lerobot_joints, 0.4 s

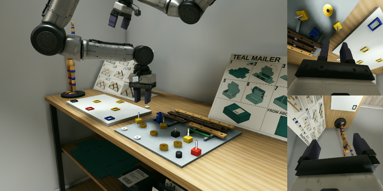R joints 54 -17 -57 73 39 -90 10, 494 237 396, 15 34 -93, -85 53 6, 94. L joints 6 37 -78 119 13 -84 53, 151 125 97, 0 0 -100, 43 90 0, 33. Torso joints 542. Camera -702 146 336, 97 -3 -25, -3 -100 -1
{"right_j1.pos": 53.5, "right_j2.pos": -16.6, "right_j3.pos": -57.4, "right_j4.pos": 72.7, "right_j5.pos": 39.1, "right_j6.pos": -90.4, "right_j7.pos": 10.4, "right_grip.pos": 100, "left_j1.pos": 6.3, "left_j2.pos": 37.3, "left_j3.pos": -78.1, "left_j4.pos": 119.2, "left_j5.pos": 13.3, "left_j6.pos": -83.8, "left_j7.pos": 53.3, "left_grip.pos": 35, "t1.pos": 542.1}

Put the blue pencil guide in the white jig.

{"right_j1.pos": 53.6, "right_j2.pos": -16.6, "right_j3.pos": -57.4, "right_j4.pos": 72.6, "right_j5.pos": 39.1, "right_j6.pos": -90.4, "right_j7.pos": 10.4, "right_grip.pos": 100, "left_j1.pos": 7.8, "left_j2.pos": 28.0, "left_j3.pos": -85.1, "left_j4.pos": 112.3, "left_j5.pos": 9.9, "left_j6.pos": -84.8, "left_j7.pos": 43.7, "left_grip.pos": 35, "t1.pos": 542.2}
